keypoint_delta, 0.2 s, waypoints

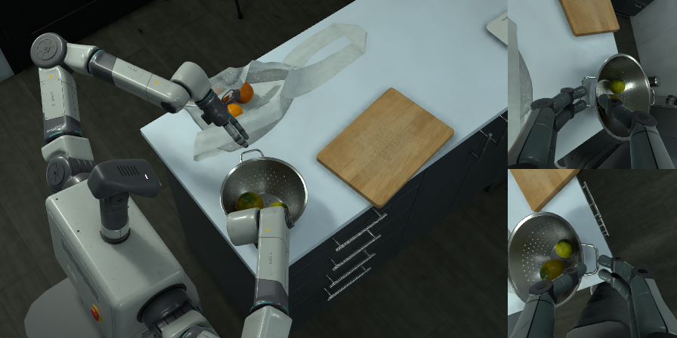R -5 1546 720, 27 91 32, 26 26 -93, 16, tips 0 -17 146, 12 16 147, -12 16 147. L -89 1546 1015, 56 77 -31, 23 -50 -84, 16, tips 0 17 145, 12 -16 147, -12 -16 147. Camera 1722, -3 86 51, 100 4 0

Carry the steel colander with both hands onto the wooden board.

R494521498511495506513497497t500500500i500500500m500500500 L500522498507494499505499507t500499500i500500500m500500500
